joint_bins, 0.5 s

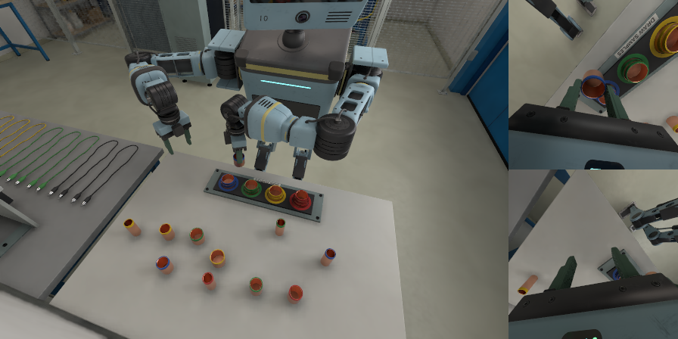R joints 104 75 -76 130 93 -96 -6, 363 -332 149, 0 0 -100, -87 49 0, 65. L joints 112 -8 -93 100 90 -87 48, 307 -123 108, 0 -1 -100, 87 49 0, 43. Torso joints 446. Base. Camera 870 120 727, -63 -20 -75, -30 95 0

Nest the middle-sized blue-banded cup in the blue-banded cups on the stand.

129 131 129 136 129 127 133 151 130 128 129 135 127 128 135 76 128 185 113 127
